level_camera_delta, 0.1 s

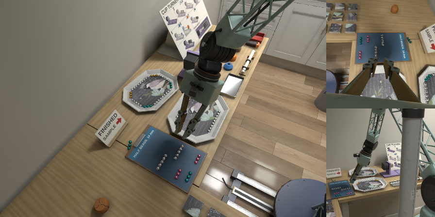R 39 678 397, -32 88 -35, -75 -1 66, 26. Camera 756, -5 80 60, 100 6 0

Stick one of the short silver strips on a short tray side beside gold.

R487508459499486501500
